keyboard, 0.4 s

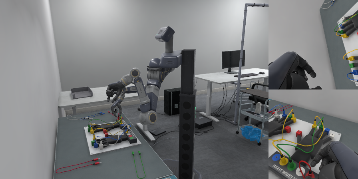R -161 613 1527, 25 86 -45, -87 0 -49, 12, tips 15 28 124, 15 66 125, 7 44 73, -10 41 65, -21 39 59. L -166 377 1199, -40 76 -50, 78 0 -63, 11, tips 15 -28 125, 15 -65 125, 6 -44 74, -10 -41 66, -21 -39 60. Base. Camera 1451, -1 25 97, 100 4 0

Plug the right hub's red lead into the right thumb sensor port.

R> a6 r20 w12 i1 j1 middle 0 0 1 ring 0 -1 1
